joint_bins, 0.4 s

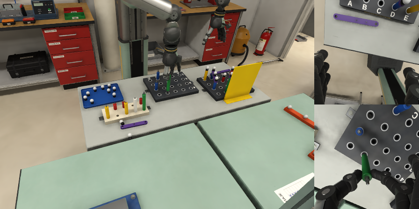R joints 94 21 -113 85 -66 9 33, 556 -98 985, -4 6 -100, -53 85 8, 11, tips 0 -15 144, 23 78 145, 0 13 146, -23 78 145. L joints 118 61 -130 126 -70 2 -120, 414 319 1052, 0 0 -100, 0 -100 0, 126, tips 0 76 145, 23 -74 147, 0 -74 147, -23 -74 147. Torso joints 871. Base. Camera 1276 -611 1540, -64 40 -65, 50 87 4

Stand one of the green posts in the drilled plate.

122 127 126 126 133 121 127 0 128 128 128 128 128 128 128 128 128 128 128 128 128 128 128 128 128 128 128 255 128 128 128 128 128 128 128 128 128 128 128 128 128 128 128 128
